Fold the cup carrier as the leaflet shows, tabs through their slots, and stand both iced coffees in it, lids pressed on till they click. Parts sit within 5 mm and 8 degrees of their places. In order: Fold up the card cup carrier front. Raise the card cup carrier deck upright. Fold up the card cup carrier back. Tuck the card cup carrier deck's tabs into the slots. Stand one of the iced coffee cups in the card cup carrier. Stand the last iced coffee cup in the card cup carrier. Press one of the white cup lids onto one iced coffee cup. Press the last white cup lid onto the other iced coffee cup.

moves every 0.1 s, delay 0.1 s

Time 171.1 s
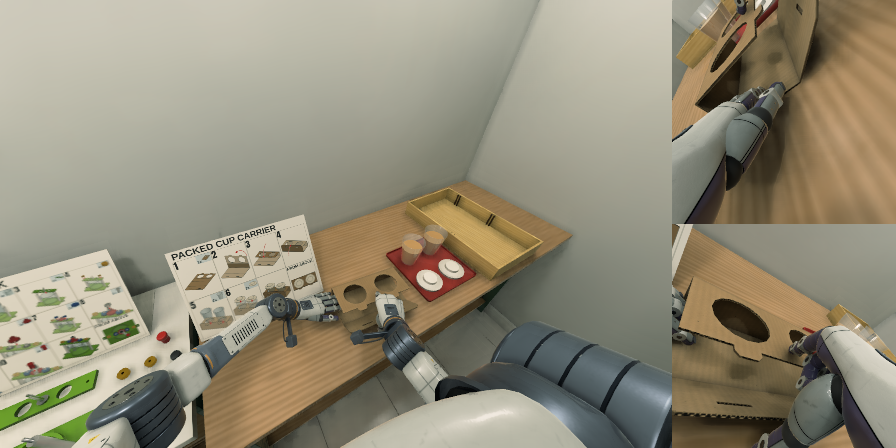C541 R534672341503595532508467594073t515488623i515607623m506544574r490540566l479539559e578632234 L485695344512599508412514455031t555396575i527357597m504345599r482355597l460377585e426613267

R488501505497520501500i500503498e477514518
R489500506494519501500e482513525
R489498507492519502500e484513532
R490498508491518503500e485511535
R490498508490518504500e485510538
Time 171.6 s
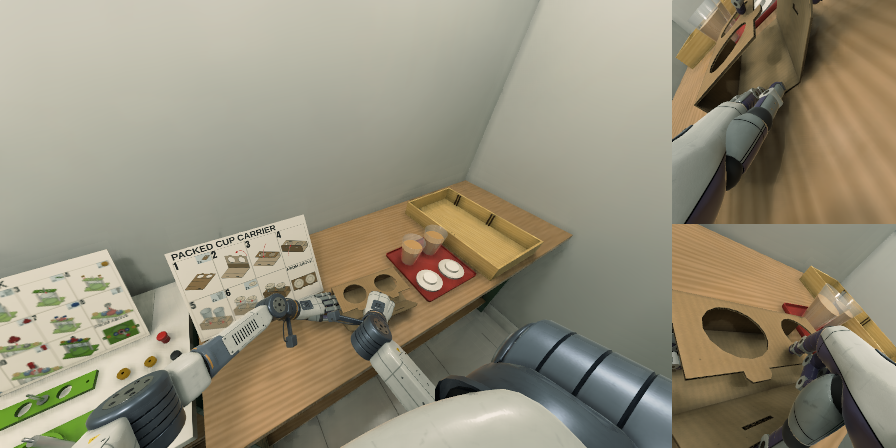C541 R529671342509597522540476588073t513487622i515607623m506544574r490540566l479539559e568638246 L485695344512599508412514455031t555396575i527357597m504345599r482355597l460377585e426613267

R491498509491518504500t502501501e486508538
R490498511492519504500t503501501i500503498e485506540 Li501520516
R490499512493520504500e481505536
R491499513493519504500t504502501e474504528 Lr501506506
R493502511494514504500t505502500e476503516
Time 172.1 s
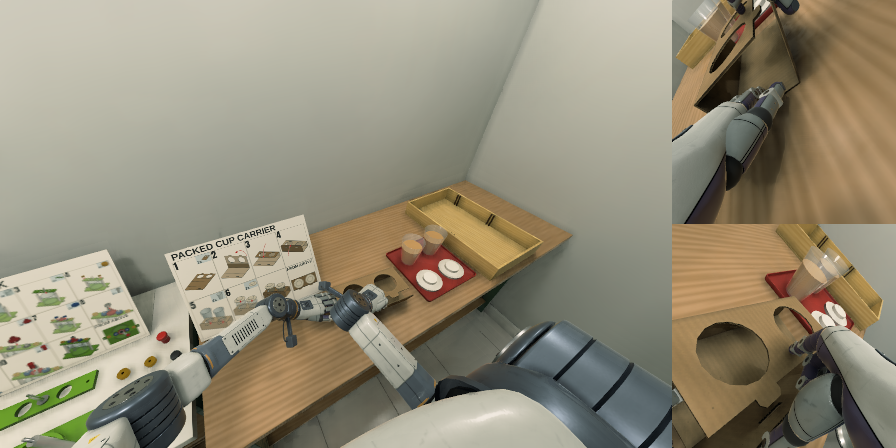C541 R525669345507599508568490573072t513488623i515607623m506544574r490540566l479539559e560641263 L485695344512599508412514455031t555396575i527357597m504345599r482355597l460377585e426613267

R495504509494509505500t505501500e482502509 Li501520517
R497506507495505505500t505500500i501503498 Lr501506507
R498505506496502504500t507499500
R499506505496501504500t507499500 Li501520517r501506507
R499506505496501504500
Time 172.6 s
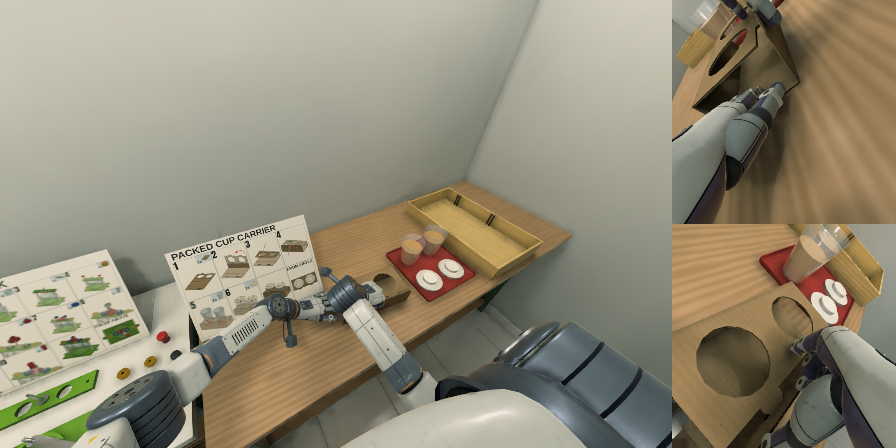C541 R524670346500600501574499567072t514489623i516608623m506544574r490540566l479539559e555641265 L485695344511599508412514455031t555396575i527357597m504345599r482355597l460377585e426613268

R498506504496504503500t506499499
R498505504497507502500 Lr501505506
R497505504498509501500t508500500i499501499
R497505504499510501500t507502501 Lr501506507
R498505504499509500500t506503501i497500499 Lr501509508
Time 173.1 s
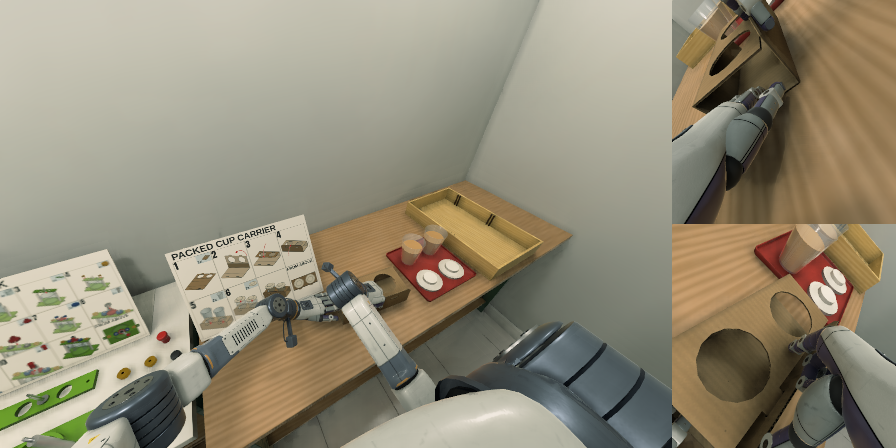C541 R524670346498600499581502559072t516489623i517609622m506544574r490540566l479539559e551642266 L485695344511599508412514454031t555396575i527357597m504344599r482355598l460377585e426613268

R498505504499508500500 Lr501509509
Lr501508507
Rt503502500 Lr501505505
Rt505502500 Li501519517
Rt503502500i499500499
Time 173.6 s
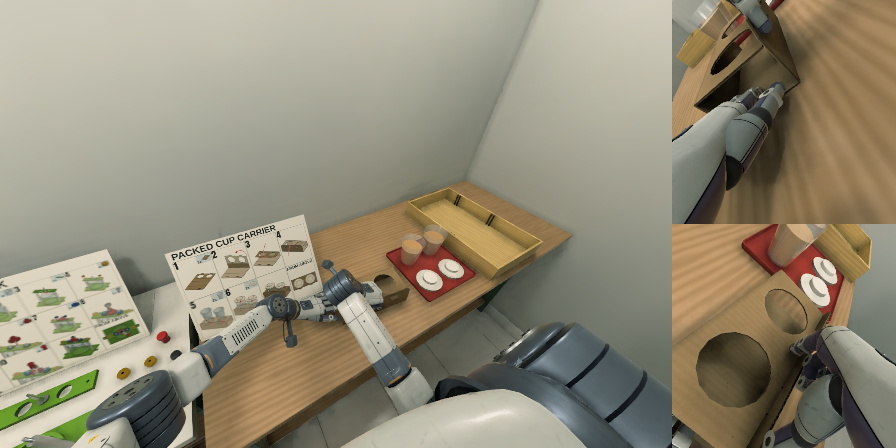C541 R523670346498600499585502553071t513490622i515608623m506544574r490540566l479539559e548642267 L485695344511599508412514455031t555396575i527357597m504344599r482355597l460377585e426613268

hold
R500503504499499501500t502502500i499500499 L491522492
R500501503499496501500t505502501 L492509493i502519516
R502496502499491501500t507501501 L497497495
R505488501499486500500t505501501i501501499 L503489498i502518515m503529522e500484514
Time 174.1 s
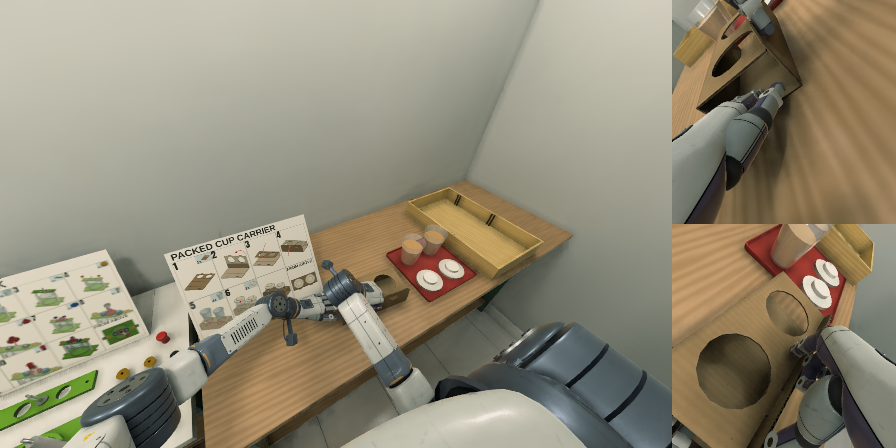C541 R524669345499600499582502558069t514490622i513605624m506544574r490540566l479539559e550642265 L485692343508600505412510454025t555396575i527363604m504350606r483359602l460377585e423611268

R508479500500482500500t505502501i501504498 L506489500i501512509r500498498e506487513
R512472498501480500500i501502499 L504496500i500505503m502521514r499496496l501503503
R516471501501479500500t499498501i501501500e535494503 Lm502513509l501500499
R520474508501479499500t498496500e537493509 Li500497498m501511507r499497496l501501501
R525479522501480499500e537490515 Li499495496m501509507r499497496l501498497
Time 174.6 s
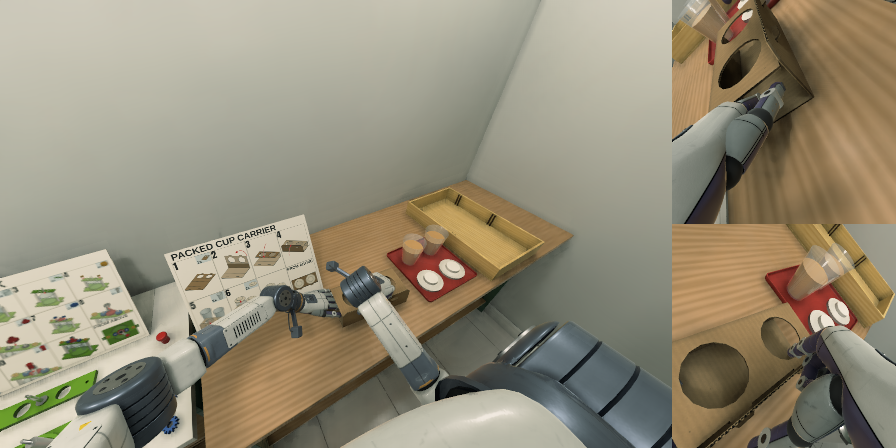C541 R530656346500600500558500582069t517490624i515604624m506544574r490540566l479539559e566640267 L487688343503600502411504455016t555396575i528372611m506358613r483358601l460379587e424608270

R529486534500480500500t498498499e536488519 Li499493495m500508506r499496495l501498497
R533489543500480501500e536485523 Li499489491m500507505l501498497
R535491545500480501500t499500500 L499502499i499490491m500507505r499496496l501499499
R535491546500480500500 Li500493492m499507505r500496496l501499499
R534492545500480500500 L498501498i500496496m499506504r500497497
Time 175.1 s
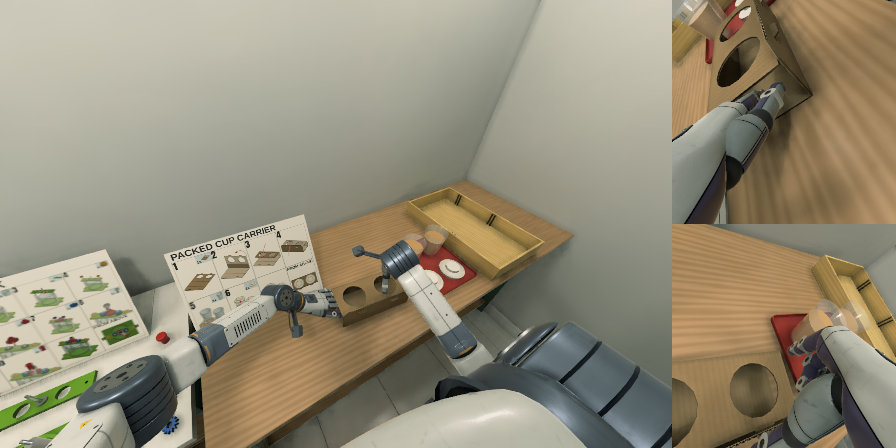C541 R546650365500600499526501596072t515487623i515605624m506544574r490540566l479539559e583632277 L486688342502600501411502455024t555396575i527359599m506356611r482353596l460377585e424608270

R533494544501480500500 L497501498i500497497m499505503r501500500
R531497541501480501500 Lm499504503r500501501
R530500539500480501500 L497501499i500499498
R529501538500480501500 L497501499i500498498r500502502
R529502538501480500500 L496501499i500499498m498502502
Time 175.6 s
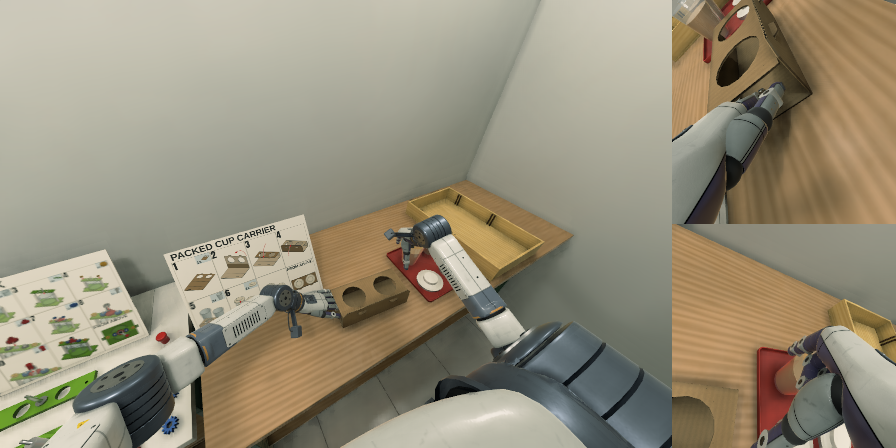C541 R561648386500600499491501600071t515488623i515605624m506544574r490540566l479539559e595621289 L486688342501600500411501455025t555396575i527357598m505356610r482354596l461377584e423607270

R528503537501480500500 L496500499i500498498m498501502r500501501l500499500
R528503537500480500500 L497500499i500500499m498499499
R528503536500480500500 Li500501500m498497497
R525503532501483501500 L500501500i500501501m499495495l500501501
R518503523501488501500 Lm500494494
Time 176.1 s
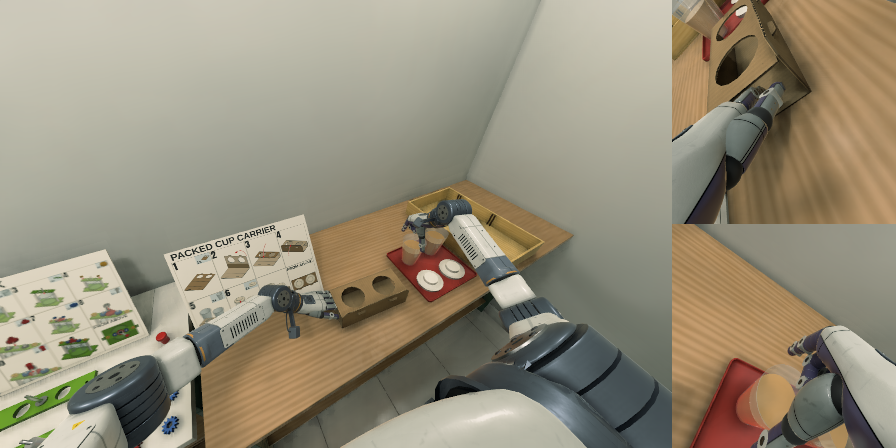C541 R575649403500600499459501591071t515488623i515605624m506544574r490540566l479539559e599610302 L484688341500600500410500455027t555396575i527357597m503352607r482355598l461376584e422607269

R511502513501493500500 Lm501495495
R505500506 Ll500501500
R501500501500499500500
hold
hold
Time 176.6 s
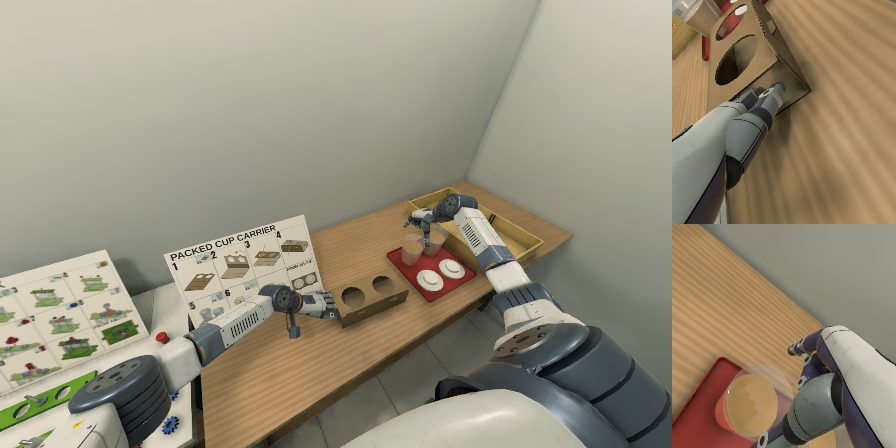C541 R578649407500600500453500588071t515488623i515605624m506544574r490540566l479539559e598608306 L485688341500600500411500455030t555396575i527357597m504347602r482355598l461378585e422607270

Ll500500501
hold
R500500499
R500499497 Ll499500500
R500499497
R500499498
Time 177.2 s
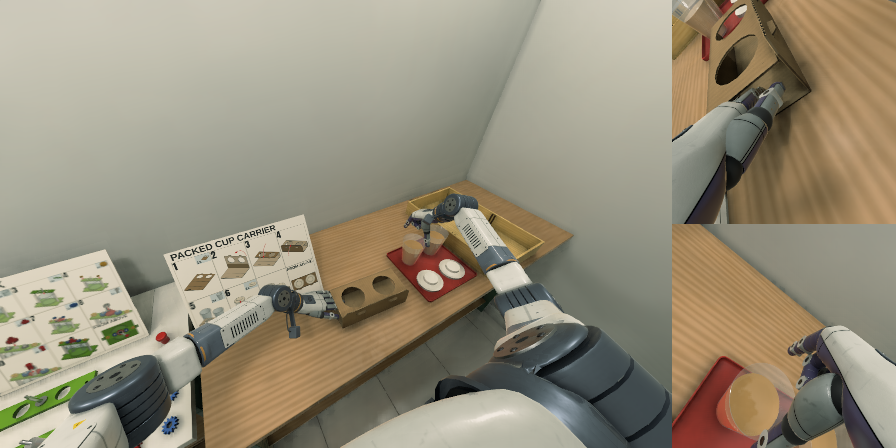C541 R578649406500600500453500588071t515488623i515605624m506544574r490540566l479539559e598608305 L485688341500600500410500455030t555396575i527357597m504347602r482355598l460377585e422607270

hold
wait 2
Rm500500501
Ri502500500m499501511r500499505l500499501
Ri504500500m498510532r499501525l502497513
Ri505501500m498538546r496526550l499509538
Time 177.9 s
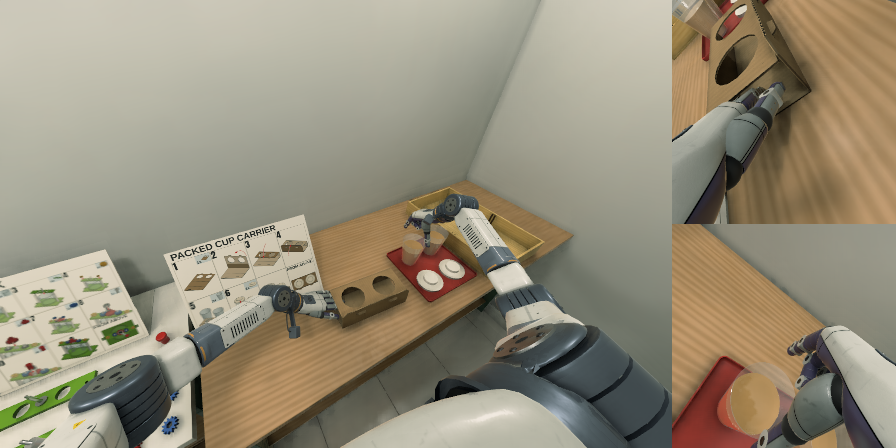C541 R578649406500600500453500588071t515488623i517605624m506544590r490538575l479537563e598608305 L485688341500600500410500455030t555396575i527357597m504347602r482355598l460377585e422607270

Rm498559536r497558548l493542546
Rm500543517r499558527l491562528
Rm500524501r501534506l495549505
Rm500510499r501516498l499524494
Rr500509498l500510495
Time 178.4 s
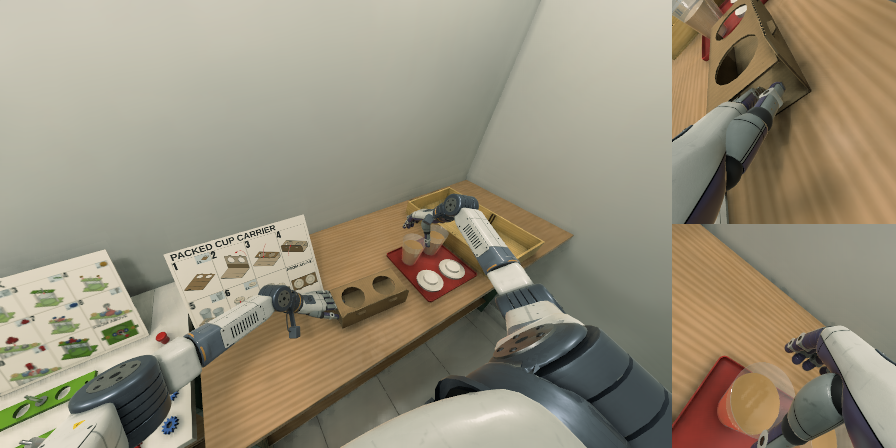C541 R578649406500600500453500588096t515488623i521606624m504603625r488601623l472599605e598608305 L485688341500600500410500455030t555396575i527357597m504347602r482355598l460377585e422607270

R500503500l500506497 L497500499
R500509500 L491499496
R500516500 L482497491
R499522501 L472495487
R499524501 L466489481
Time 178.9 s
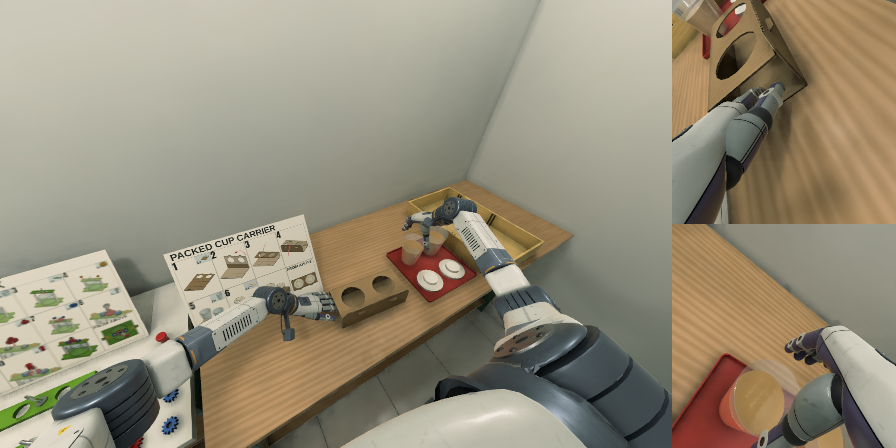C541 R578654406499600500453500588096t515488623i521606624m504606625r488607621l472604602e597610305 L478687338500600500411500455030t555396575i527357597m504347602r482355598l460377585e415607266

R499520500 L465481476e455486480
R500513500 L467473472
L469470470
L474472472
L481479480
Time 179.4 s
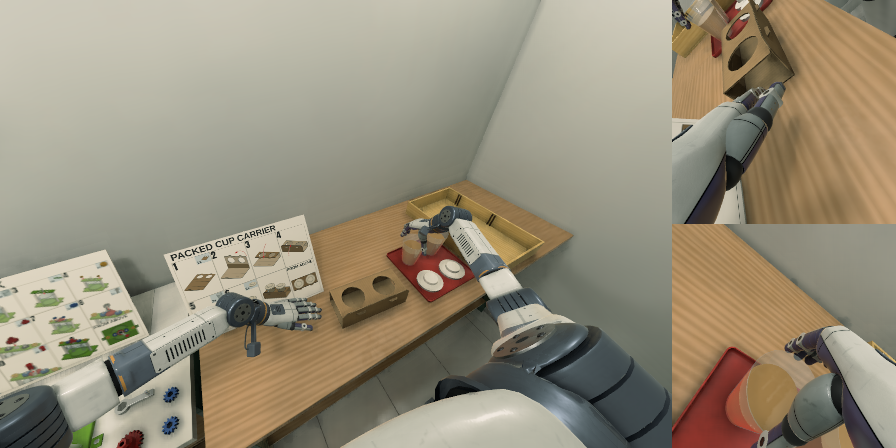C541 R578660406500600500453500588096t515488623i521606624m504606625r488607621l472605602e595611305 L462675325500600501411500455030t555396575i527357597m504347602r482355598l460377585e393599255

R500500500 L489487489
L496495496
L499499499
hold
hold
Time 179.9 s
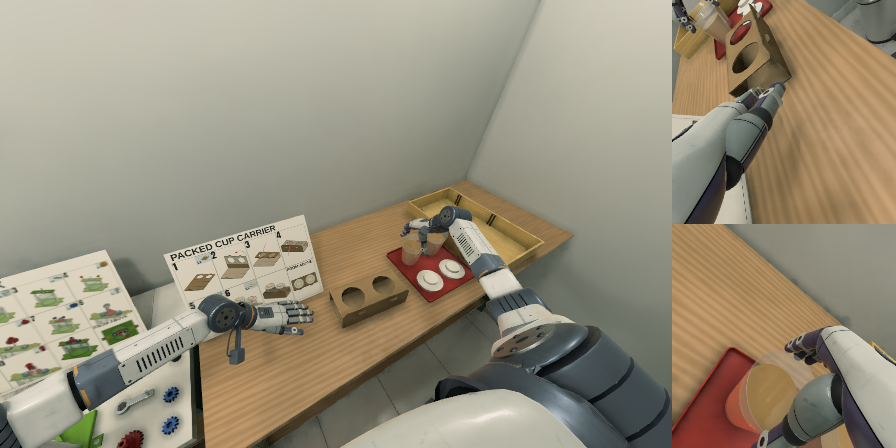C541 R577661406500600500453500588096t515488623i521606624m504606625r488607621l472605602e595611305 L459671322500600500411500455030t555396575i527357597m504347602r482355598l460377585e389597252

hold
hold
hold
R500499501
hold
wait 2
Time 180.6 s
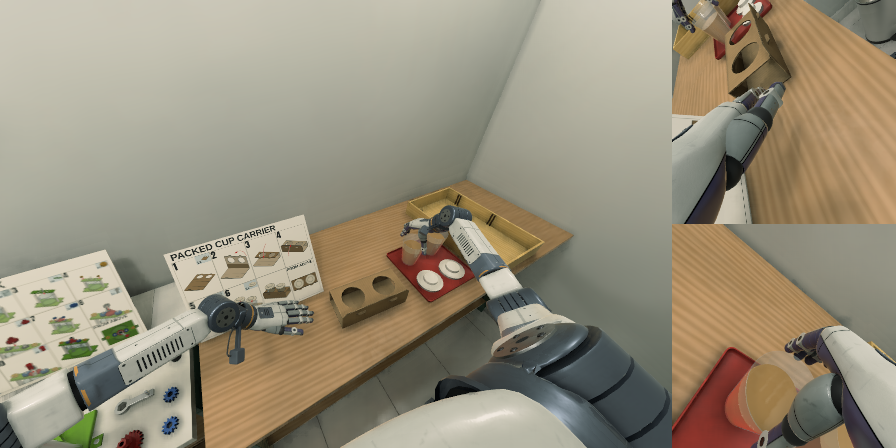C541 R578660406500600500453500588096t515488623i521606624m504606625r488607621l472605602e595611305 L459671322500600500411500455030t555396575i527357597m504347602r482355598l460377585e389597252

Rt500505501i500492501m500494500r500494500l501496502
Rt500511501i500484501m500488500r500488500l501491505
Rt500511502i500485501m500488500r500488500
Rt500500501i500495500m500488500r500488500l500494503
Rt500505501i500499501m500502500r500495500l500495502
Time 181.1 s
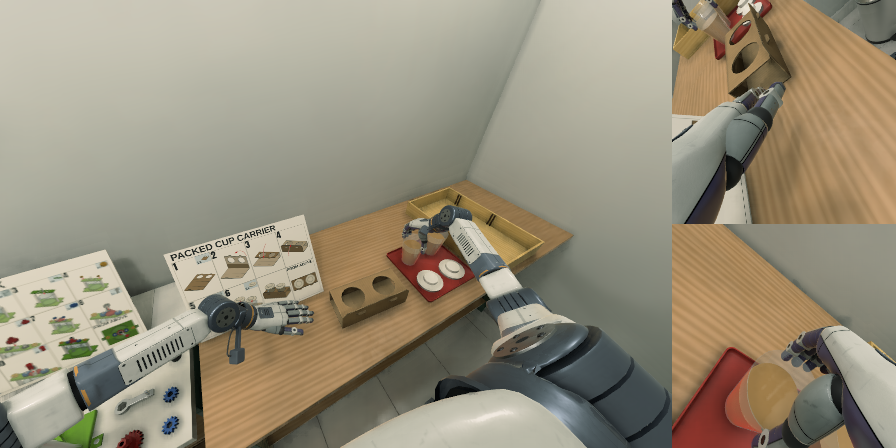C541 R578660406500600500453500588084t515494624i521593625m504592625r488593621l472596607e595611305 L459671322500600500410500455030t555396575i527357597m504347602r482355598l460377585e389597252

Rt500513502i500497501m500504500
Rt500520502i500494501m500502500
Rt500515501i500491500m500498500
R500500500t501512501i499489501m500497500r500499500
R500496500i499488501m500497500
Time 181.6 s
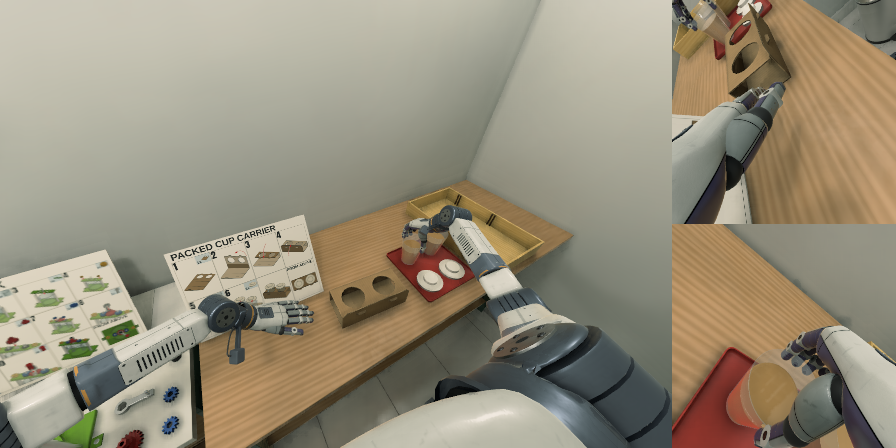C541 R578660406500600500453500588078t515501625i521594625m504595625r488590621l472592608e595611305 L459671322500600500410500455030t555396575i527357597m504347602r482355598l460377585e389597252

R500490500
R500477500t501512500i500489500m500497500r500498500l500498501
R500464499
R498451497
R492448493
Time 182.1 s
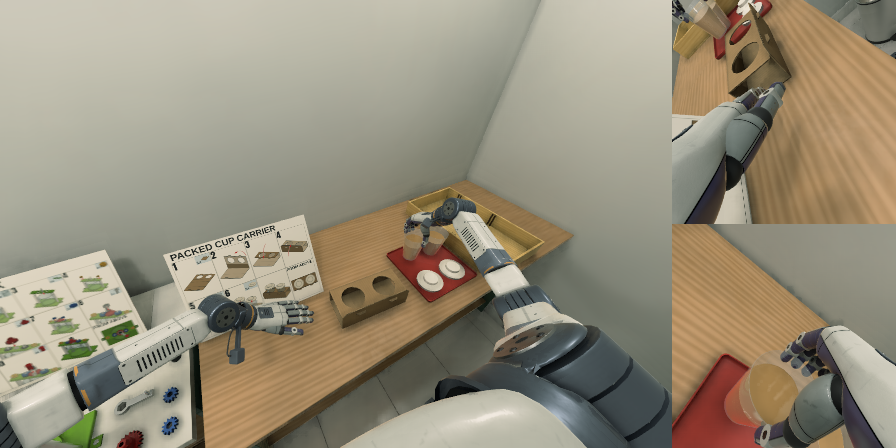C541 R577648406500600500453500588074t515503625i521591625m504592625r488588621l472590609e599608305 L459671322500600500410500455030t555396575i527357597m504347602r482355598l460377585e389597252

R480457483t501513500i499488500m500496500r500497500l500498500
R467472472
R458487464
R455494462
R453499461
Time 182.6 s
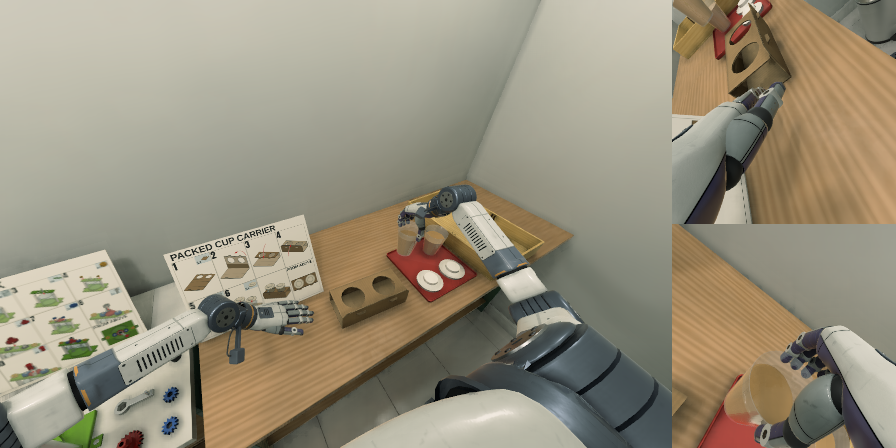C541 R562635393500600500453500588072t516504625i521590625m504591625r488586621l472588609e603609299 L459671322500600500410500455030t555396575i527357597m504347602r482355598l460377585e389597252

R454500462
R454500462
R455499462
R455499463e487516493
R454499462
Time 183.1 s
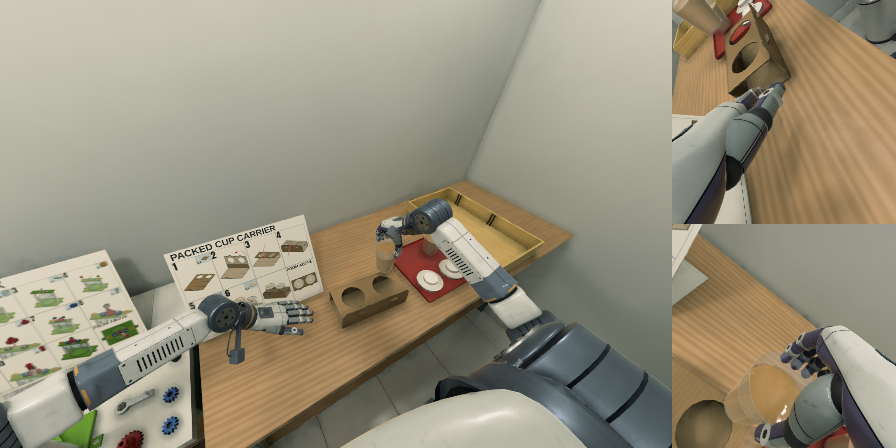C541 R539635374500600500453500588071t516504625i521590625m504591625r488586621l472588609e599616293 L459671322500600500410500455030t555396575i527357597m504347602r482355598l460377585e389597252

R454499462
R455499462
R458503464
R462507468
R476512480
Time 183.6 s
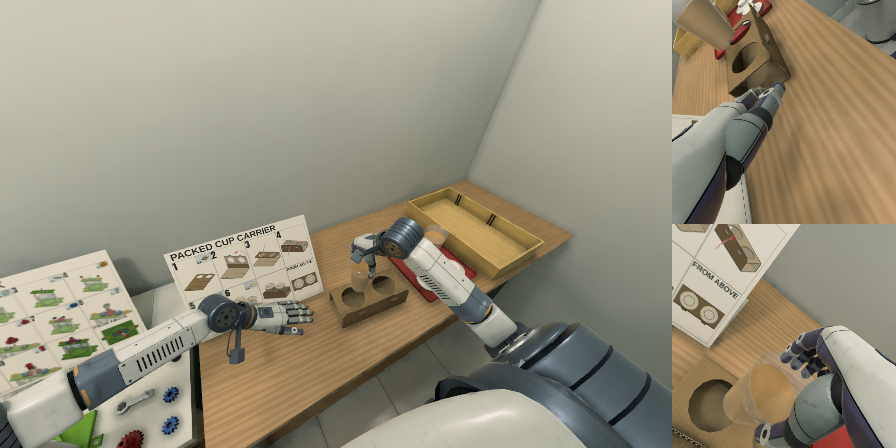C541 R517637356500600500453500588071t516504625i521590625m504590625r488586621l472588609e590623291 L459671322500600500410500455030t555396575i527357597m504347602r482355598l460377585e389597252

R489513491
R498509498t499512500l500499500
hold
hold
hold
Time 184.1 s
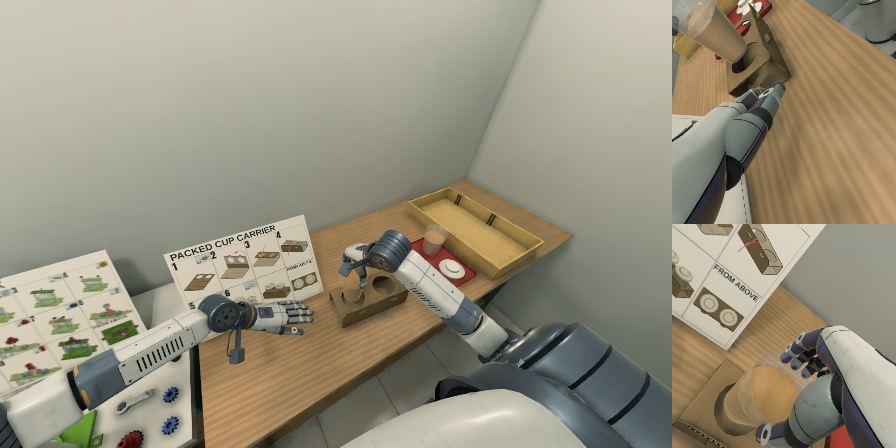C541 R514640353499600500453500588071t515504625i521590625m504590625r488586621l472587609e589625289 L459671322500600500410500455030t555396575i527357597m504347602r482355598l460377585e389597252

R500499499500500499500
hold
hold
hold
hold
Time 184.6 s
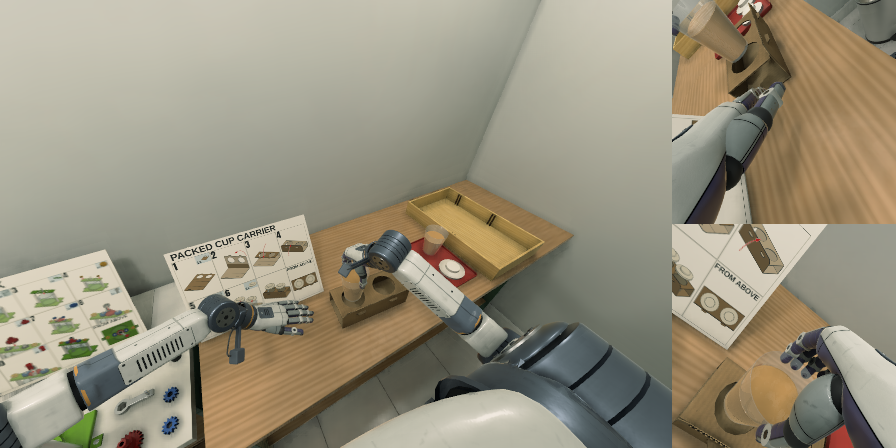C541 R515640353500600500453500588071t515504625i521590625m504590625r488586621l472587609e589625289 L459671322500600500410500455030t555396575i527357597m504347602r482355598l460377585e389597252

hold
hold
R500499500
R500502500
R501507500
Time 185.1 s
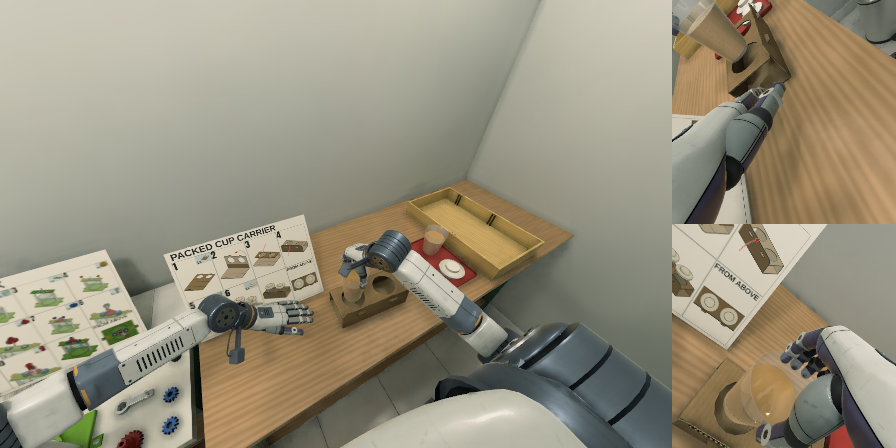C541 R515641353500600500453500588071t515504625i521590625m504590625r488586621l472587609e589625289 L459671322500600500410500455030t555396575i527357597m504347602r482355598l460377585e389597252

R502516499
R502525499
R501531499t502512500i500489500
R501533499
R501530499
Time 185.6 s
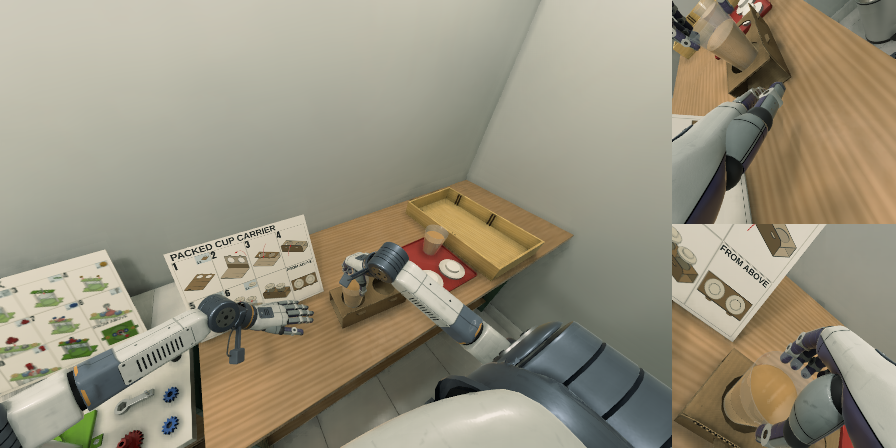C541 R515653353500600500453501588071t516504625i521590625m504590625r488586621l472587609e590627283 L459671322500600500410500455030t555396575i527357597m504347602r482355598l460377585e389597252

R500521499
R500512500
R500506500
R500503500
hold
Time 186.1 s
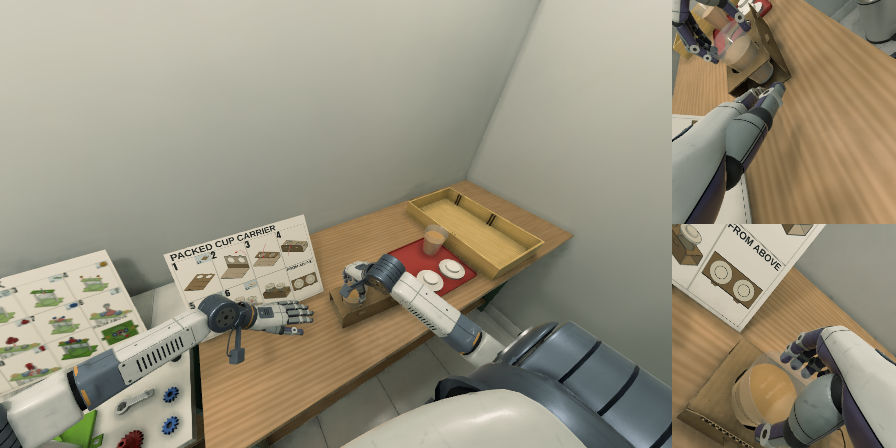C541 R515660353500600500453500588071t516504625i521590625m504590625r488586621l472587609e590628280 L459671322500600500410500455030t555396575i527357597m504347602r482355598l460377585e389597252

hold
R500501500t500507500i500494500m500499500
Rt500501500i500499500m500499500
Rt500498500i500502500m500502500r500502500l500502500
Rt500497500i500504500m500505500r500505500l500504500
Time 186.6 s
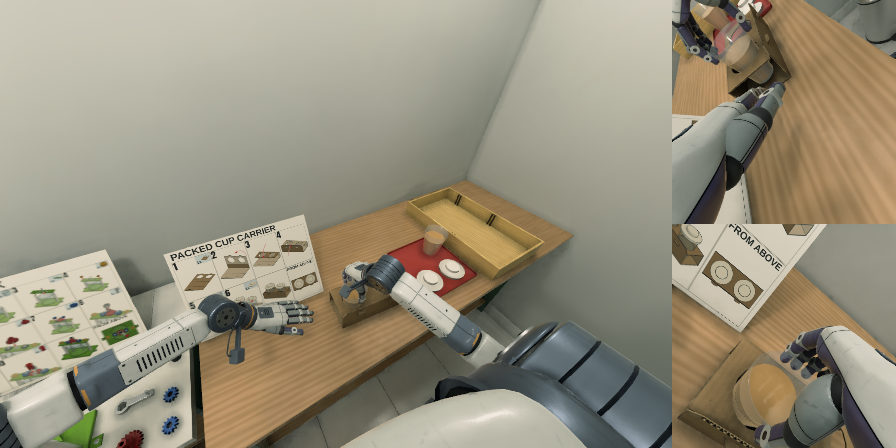C541 R515660353500600500453500588074t516501624i521591625m504591625r488586621l472588609e590628280 L459671322500600500410500455030t555396575i527357597m504347602r482355598l460377585e389597252

Rt500492500i500510500m500510500r500514500l500511497
Rt500485498i500515499m500514500r500519500l500514494
Rt499486497i500510499l500512494
Rt499493498
Rt499500500
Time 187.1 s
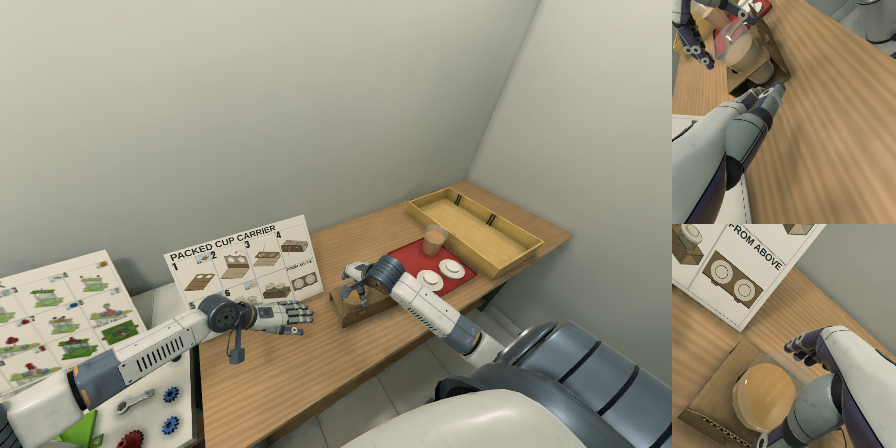C541 R515660353500600500453500588096t515485622i521606624m504606626r488606622l472604602e590628280 L459671322500600500410500455030t555396575i527357597m504347602r482355598l460377585e389597252

hold
Rt500502501
hold
R500498500
R500491500
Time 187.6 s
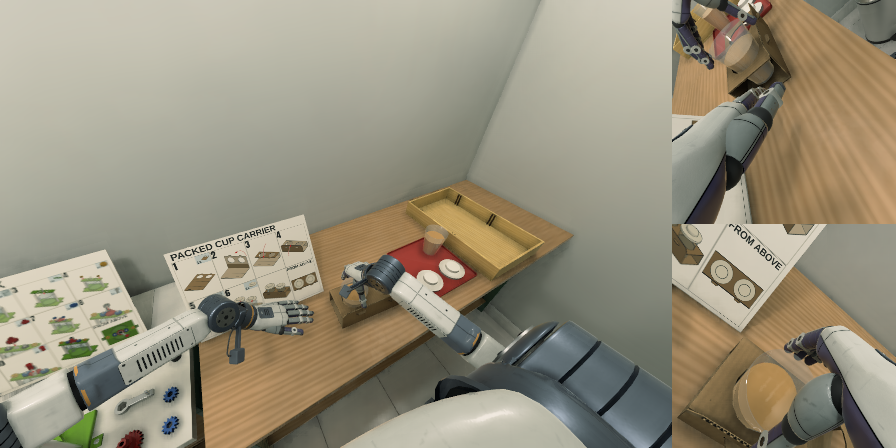C541 R515660353500600500453500588096t515487623i521606624m504606625r488606622l472605602e590628280 L459671322500600500410500455030t555396575i527357597m504347602r482355598l460377585e389597252

R501481501
R502471502
R510469508500502500500
R526478519500504500500
R540489530500506500500
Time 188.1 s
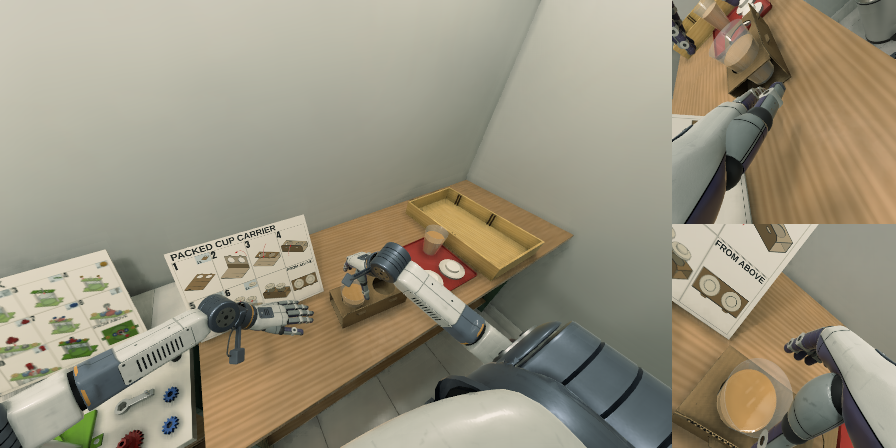C541 R520649357500600500456500590096t515487623i521606624m504606625r488606622l472605602e592625285 L459671322500600500410500455030t555396575i527357597m504347602r482355598l460377585e390597252

R547497535500508500500
R549500536500509500500
R548501536500508500500
R547500536500508500500
R547500535500508500500
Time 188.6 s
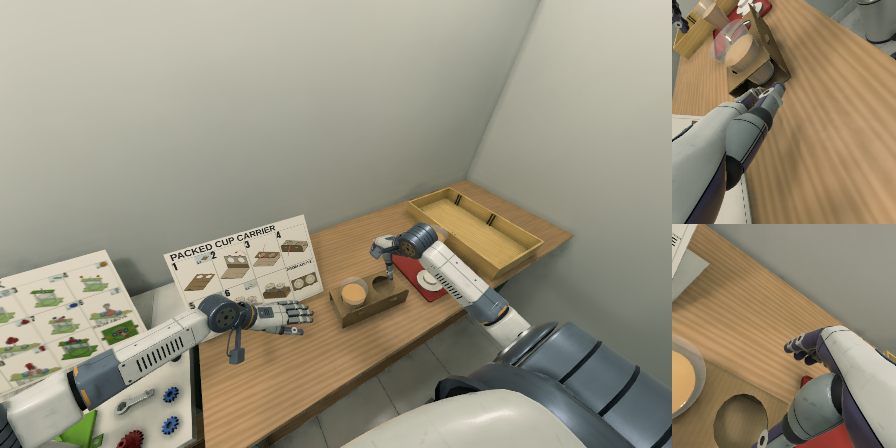C541 R543648374500600500468500595096t515487623i521606624m504606625r488606622l472605602e600618287 L459671322500600500410500455030t555396575i527357597m504347602r482355598l460377585e389597252

R548500536500508500500
R548500536501508500500
R548500536501508500500
R547500535500508499500
R547499535500508499500
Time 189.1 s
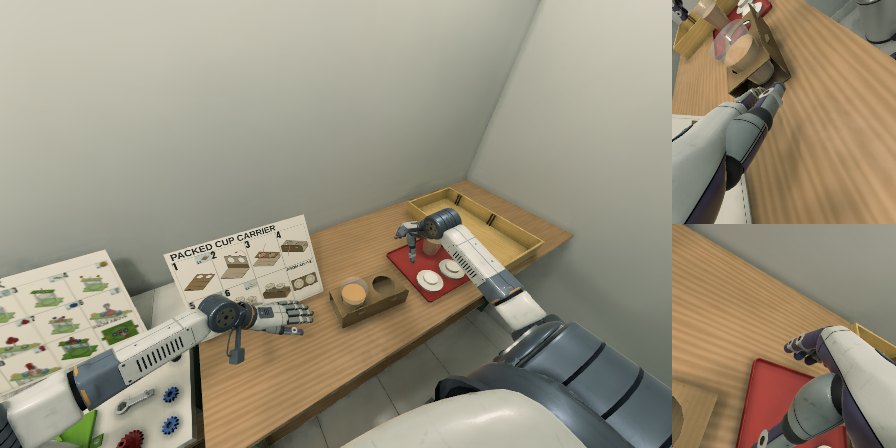C541 R567648392500600499481501598096t515487623i521606624m504606625r488606622l472605602e603613293 L459671322500600500410500455030t555396575i527357597m504347602r482355598l460377585e389597252

R547499535501509499500
R547500535501509500500
R548500536501508500500
R548500536500508500500
R547500535500508499500
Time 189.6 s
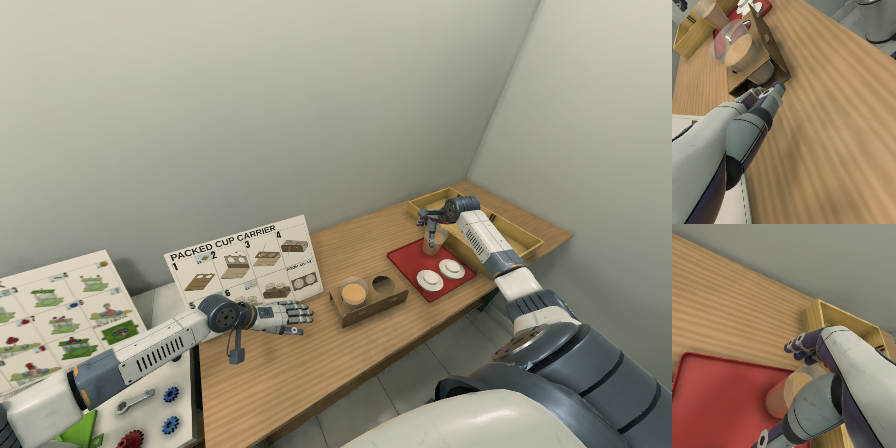C541 R591648410499600499495501600096t515487623i521606624m504606625r488606622l472605602e601606305 L459671322500600500410500455030t555396575i527357597m504347602r482355598l460377585e389597252

R541501531501507499500
R530503523501505499500
R518503514500503499500
R508502506
hold
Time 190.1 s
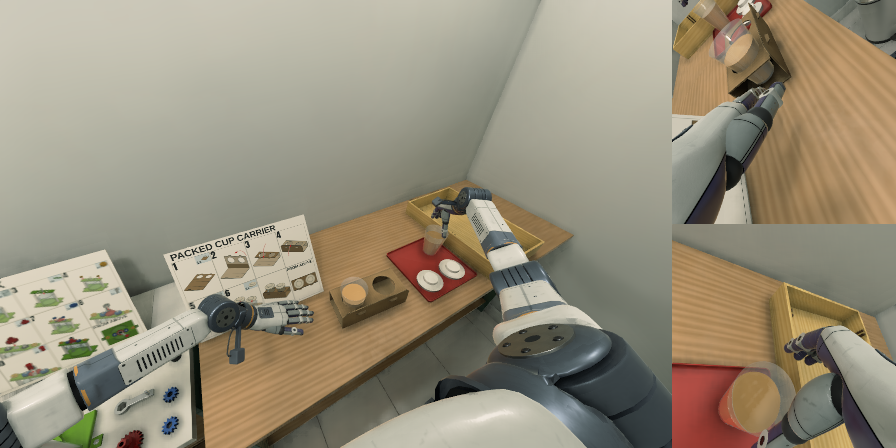C541 R605649420500600499503501600096t515487623i521606624m504606625r488606622l472605602e596600315 L459671322500600500410500455030t555396575i527357597m504347602r482355598l460377585e389597252

hold
hold
R499506501
R499512501
R499520501
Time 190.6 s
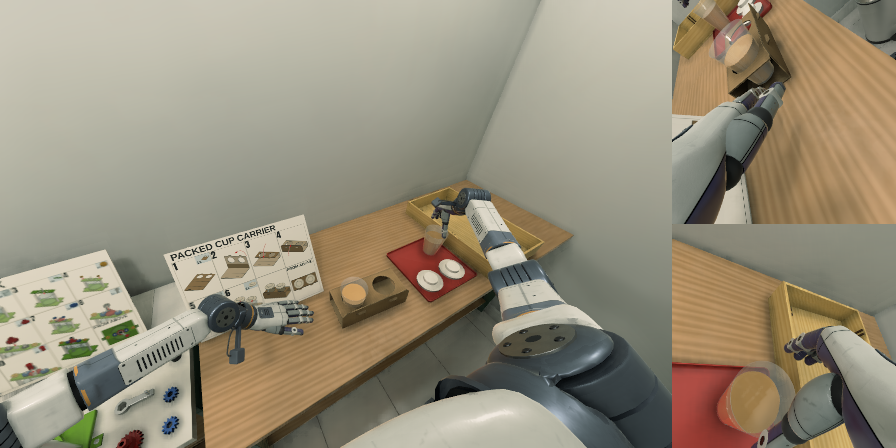C541 R604651420500600499503501600096t515487623i521606624m504606625r488606622l472605602e595601315 L459671322500600500410500455030t555396575i527357597m504347602r482355598l460377585e389597252

R500524501
R499523501
R500517501
R499510501
R500503500
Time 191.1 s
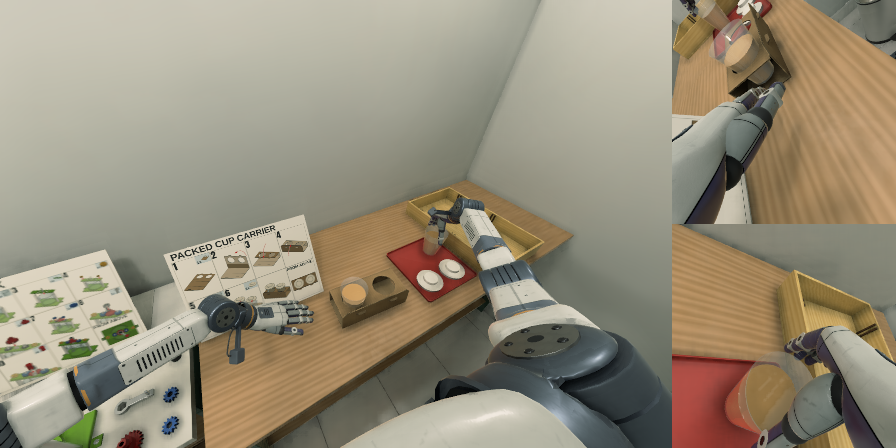C541 R604660420500600499503501600096t515487623i521606624m504606625r488606622l472605602e591603316 L459671322500600500410500455030t555396575i527357597m504347602r482355598l460377585e389597252

hold
hold
hold
Rt500513502i500484501m500488500r500488500l500491505
hold
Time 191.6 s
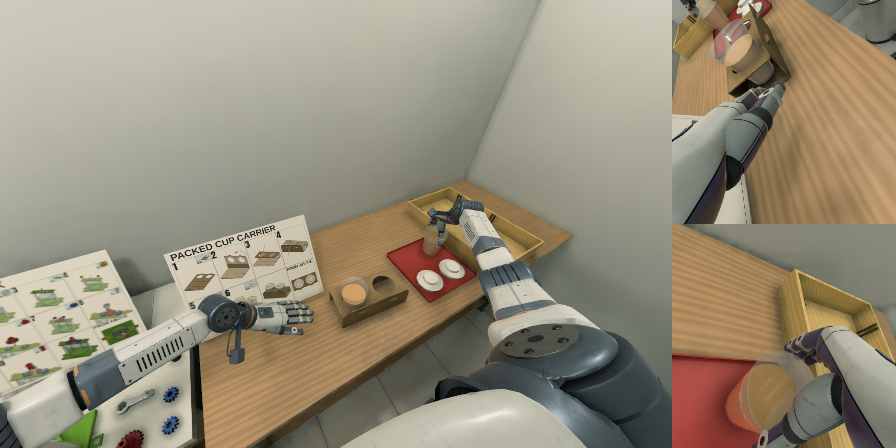C541 R604660420500600499503501600096t515489623i521601625m504603626r488603622l472603603e592603316 L459671322500600500410500455030t555396575i527357597m504347602r482355598l460377585e389597252

Rt500501501i500488500m500489500r500489500l500491504
Rt500502502i499499501m500501500r500495500l501495502
R500501501t500509503i499497501m500501500
Rt500514503i499495501m501500500
Rt500514503i500491501m500497500
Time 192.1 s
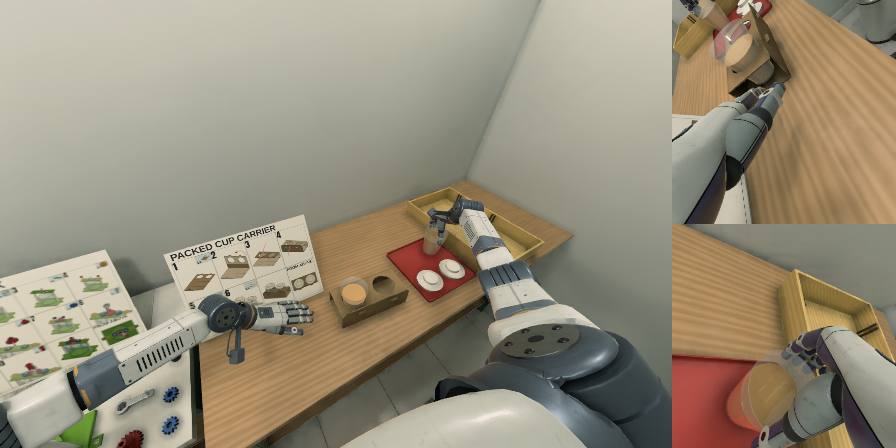C541 R604660420500600499503501600085t515495625i521595625m504596625r488592622l473593608e591603316 L459671322500600500410500455030t555396575i527357597m504347602r482355598l460377585e389597252

Ri500491501
R500498500t500512502i500490501m500497500r500498500l500499501
R500494501
R501484501t500511501
R501469501501500500500t500509501i500490501
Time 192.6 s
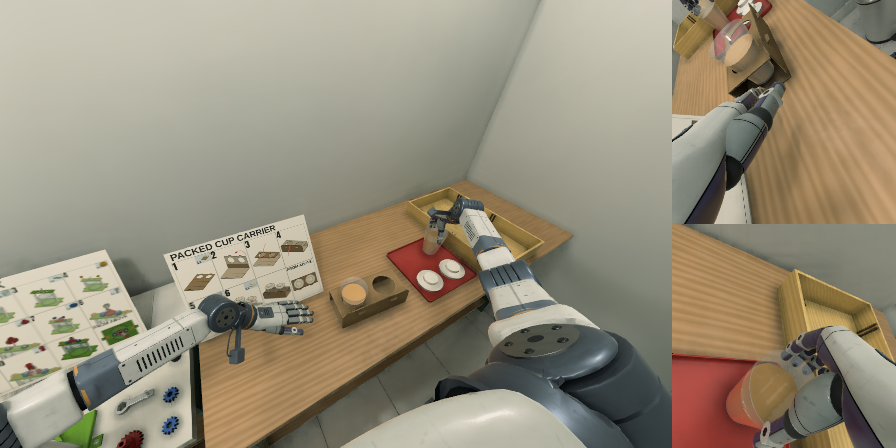C541 R604658420500600499503501600080t515499626i521593626m504594626r488590622l473591609e592602316 L459671322500600500410500455030t555396575i527357597m504347602r482355598l460377585e389597252

R499457498
R496447496t500508501i499490501m500497500r500499500l499501500
R487451488500497500500
R474464477500493500500
R462482466499490501500
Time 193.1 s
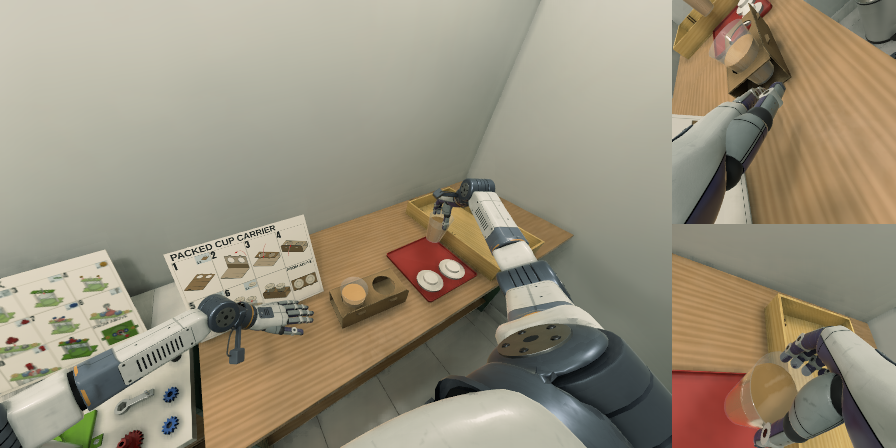C541 R599637416501600500499500600076t514500626i521591626m504592626r488589622l472591609e601600310 L459671322500600500410500455030t555396575i527357597m504347602r482355598l460377585e389597252

R457491461500490501500
R455497459500489501500
R455500459499489501500
R455500460499489501500
R454500460499489500500
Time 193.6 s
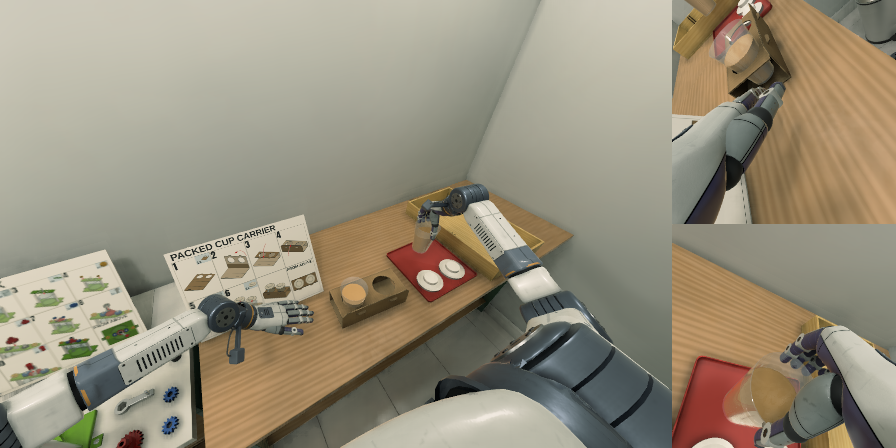C541 R578635396500600500481500598076t514500626i521590626m504592626r488589622l472591609e607606296 L459671322500600500411500455030t555396575i527357597m504347602r482355598l460377585e389597252

R455500460499489500500
R455499460499489501500
R455500460500489501500
R454499460500489501500
R456502461499489501500
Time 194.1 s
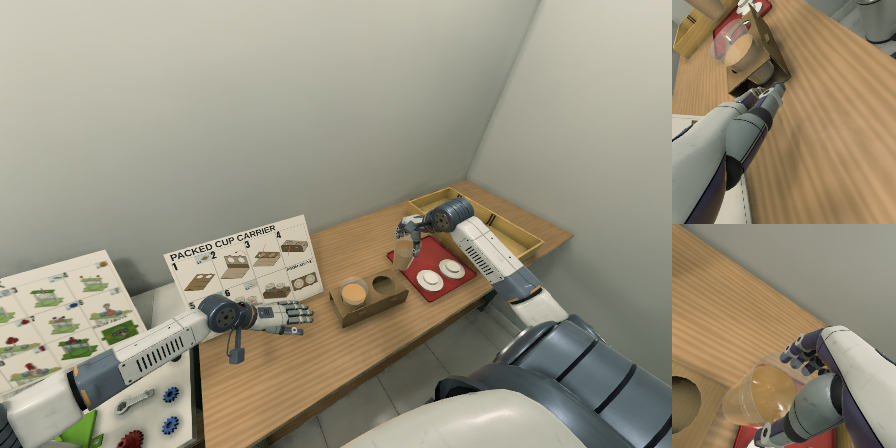C541 R555635377501600501463500593075t514501626i521590626m504592626r488589622l472591609e607611288 L459671322500600500411500455030t555396575i527357597m504347602r482355598l460377585e389597252

R459505464499490501500e494511490
R468510472499492500500
R482513484
R494511494500498500500
R500506499
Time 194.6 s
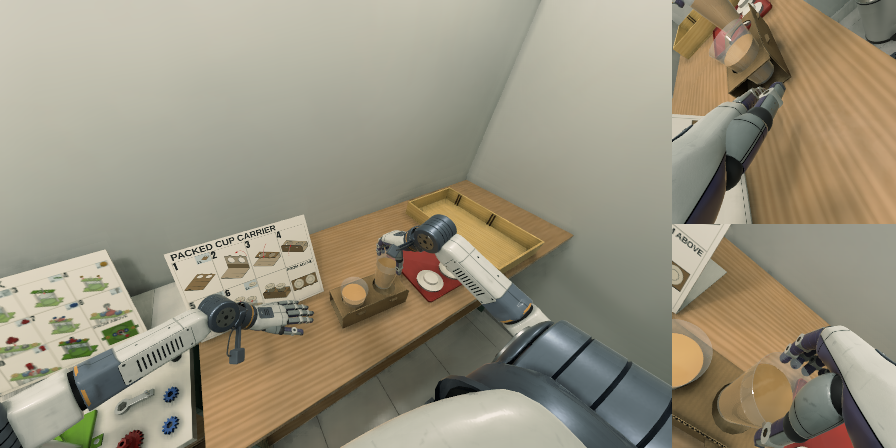C541 R543640365501600500453501588075t514501626i521590626m504592626r488589622l472591609e605615284 L459671322500600500410500455030t555396575i527357597m504347602r482355598l460377585e390597252

hold
R500499500
hold
hold
hold
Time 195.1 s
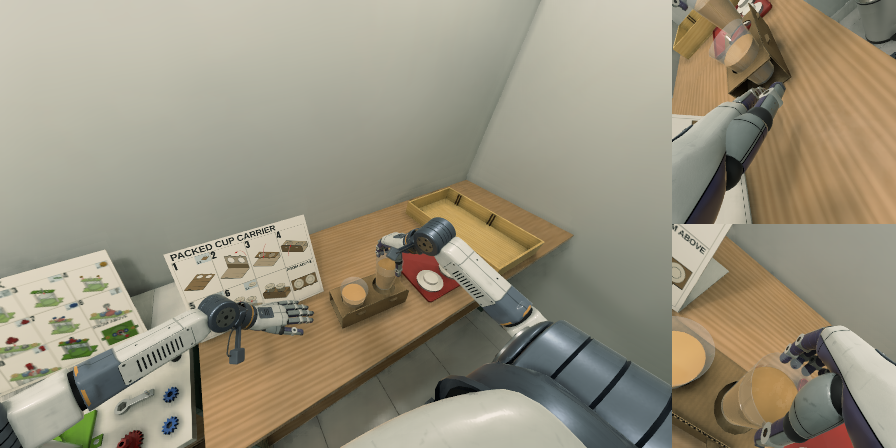C541 R542641365500600500453500588075t514501626i521590626m504592626r488589622l472591609e605615283 L459671322500600500410500455030t555396575i527357597m504347602r482355598l460377585e389597252

hold
hold
hold
hold
hold
